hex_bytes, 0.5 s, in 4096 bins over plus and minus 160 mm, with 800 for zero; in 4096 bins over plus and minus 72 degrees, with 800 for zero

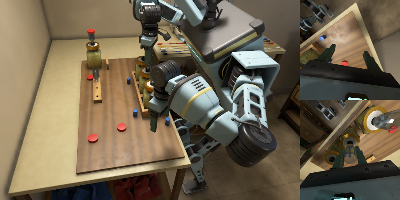R 20 506 906, -1 100 -1, -31 -1 -95, 33. L 69 574 569, 0 100 -1, -52 -1 -85, 86. Base. Camera 735, 3 64 77, 100 -5 0

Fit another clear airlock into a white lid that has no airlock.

7F9805881800800800995800800800800800800372800800800
